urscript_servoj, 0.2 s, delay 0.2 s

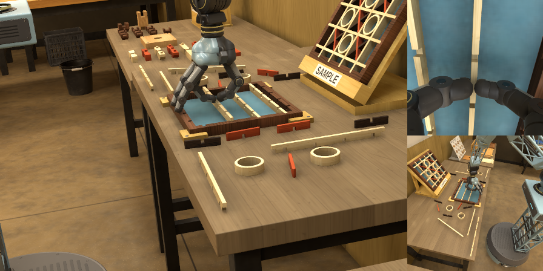R joints -6 53 -33 113 53 33 120, 606 -208 37, -3 0 -100, -100 8 3, 0, tips 0 -15 158, 30 108 169, 0 9 161, -30 108 169. Torso joints 624. Camera 142 -1736 508, 25 91 -34, 95 -30 -9
servoj([-0.1003, 0.9295, -0.5756, 1.9693, 0.9289, 0.5692, 2.0937])
rq_move(254)
set_thumb([0.000, -0.015, 0.158])
set_index([0.030, 0.108, 0.169])
set_middle([0.000, 0.009, 0.161])
set_ring([-0.030, 0.108, 0.169])
set_torso([0.624])

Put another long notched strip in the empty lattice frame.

servoj([-0.0934, 0.9391, -0.5662, 1.9658, 0.9369, 0.5607, 2.0875])
rq_move(255)
set_thumb([0.000, -0.012, 0.157])
set_middle([0.000, 0.005, 0.159])
